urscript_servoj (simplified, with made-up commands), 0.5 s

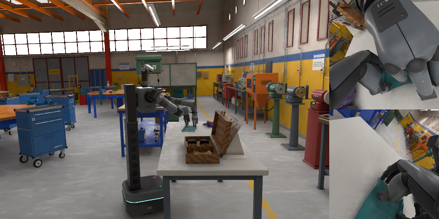R joints 52 12 -69 77 39 -49 11, 566 166 822, 11 -4 -99, 46 89 2, 34, tips 17 22 123, 26 72 125, 6 72 125, -13 40 67. L joints 65 28 -62 43 111 -75 -90, 639 115 818, 0 -1 -100, 26 97 -1, 38, tips 17 -20 124, 26 -74 125, 6 -74 124, -13 -40 67. Torso joints 671. Base. Camera -480 -2454 1429, 28 95 -15, 96 -29 -3
right: servoj([0.9162, 0.2130, -1.1971, 1.3449, 0.6816, -0.8480, 0.1980])
right: rq_move(165)
right: set_thumb([0.017, 0.022, 0.123])
right: set_index([0.026, 0.072, 0.125])
right: set_middle([0.006, 0.072, 0.125])
right: set_ring([-0.013, 0.040, 0.067])
left: servoj([1.1269, 0.4889, -1.0840, 0.7446, 1.9424, -1.3048, -1.5657])
left: rq_move(154)
left: set_thumb([0.017, -0.020, 0.124])
left: set_index([0.026, -0.074, 0.125])
left: set_middle([0.006, -0.074, 0.124])
left: set_ring([-0.013, -0.040, 0.067])
set_torso([0.671])
set_base([0.000, 0.000, 0.0000])

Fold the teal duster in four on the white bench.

right: servoj([0.9138, 0.2081, -1.2000, 1.3332, 0.6800, -0.8396, 0.1950])
right: set_index([0.026, 0.073, 0.125])
left: servoj([1.1275, 0.4778, -1.0822, 0.7247, 1.9395, -1.3058, -1.5757])
left: set_thumb([0.017, -0.019, 0.124])
left: set_middle([0.006, -0.074, 0.125])
set_base([0.000, 0.000, 0.0003])
